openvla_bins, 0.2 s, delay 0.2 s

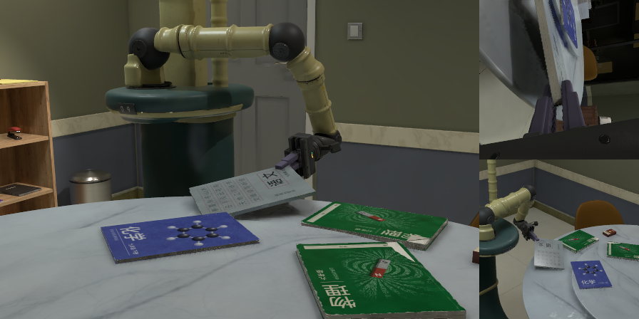R 105 25 1430, -63 37 -68, -14 -92 -37, 9. Camera 361, -1 -98 -21

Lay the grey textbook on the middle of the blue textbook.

128 117 126 128 128 130 0
